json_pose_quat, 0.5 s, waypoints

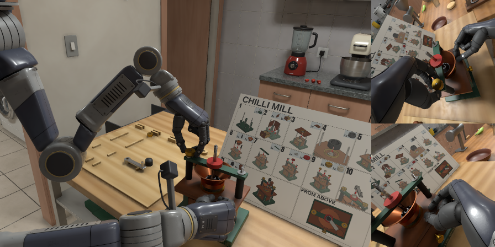R 512 -36 987, 44 80 -41, 88 -48 1, 0, tips 19 34 124, 17 55 124, 6 44 73, -10 40 64, -21 40 58. L 486 81 1061, 1 -1 -100, -82 57 -1, 13, tips 16 -31 124, 25 -66 126, 6 -53 123, -10 -43 56, -22 -42 51. Base. Camera 269 -473 1392, 31 86 -40, 94 -33 3
{"right": {"position": [0.512, -0.036, 0.987], "rotation": [0.274, -0.720, -0.432, -0.469], "gripper": 0.000, "thumb": [0.019, 0.034, 0.124], "index": [0.017, 0.055, 0.124], "middle": [0.006, 0.044, 0.073], "ring": [-0.010, 0.040, 0.064], "little": [-0.021, 0.040, 0.058]}, "left": {"position": [0.486, 0.081, 1.061], "rotation": [0.002, -0.463, 0.886, -0.005], "gripper": 0.013, "thumb": [0.016, -0.031, 0.124], "index": [0.025, -0.066, 0.126], "middle": [0.006, -0.053, 0.123], "ring": [-0.010, -0.043, 0.056], "little": [-0.022, -0.042, 0.051]}, "base": [0.000, 0.000, 0.000]}

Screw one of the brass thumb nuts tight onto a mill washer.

{"right": {"position": [0.512, -0.034, 0.978], "rotation": [0.276, -0.724, -0.434, -0.460], "gripper": 0.003, "thumb": [0.015, 0.033, 0.124], "index": [0.015, 0.060, 0.125], "ring": [-0.010, 0.041, 0.064]}, "left": {"position": [0.486, 0.080, 1.061], "rotation": [0.001, -0.462, 0.887, -0.004], "gripper": 0.033, "thumb": [0.015, -0.024, 0.123], "index": [0.024, -0.071, 0.126], "middle": [0.006, -0.073, 0.125], "ring": [-0.010, -0.040, 0.062], "little": [-0.021, -0.040, 0.056]}}
